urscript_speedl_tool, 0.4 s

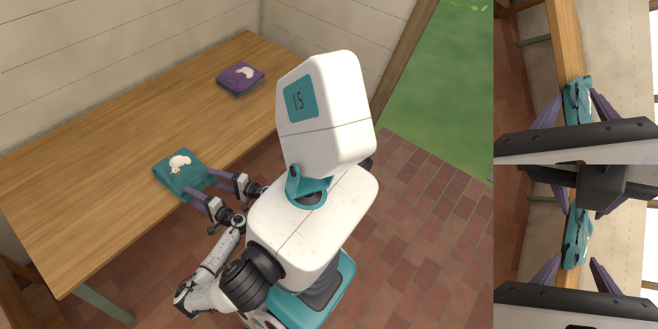R -123 1035 718, -89 16 43, -12 -99 12, 71. L -210 1036 629, -80 18 58, -13 -98 12, 70. Base. Camera 1053, 2 79 61, 100 -2 0

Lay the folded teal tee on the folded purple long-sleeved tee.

speedl(in_tool([0.004, 0.018, -0.013, 0.00, 0.00, 0.00]), a=5) # right
rq_move(156) # right
speedl(in_tool([0.001, 0.019, -0.014, -0.02, 0.00, 0.01]), a=5) # left
rq_move(155) # left
set_base([0.000, 0.000, 0.000])
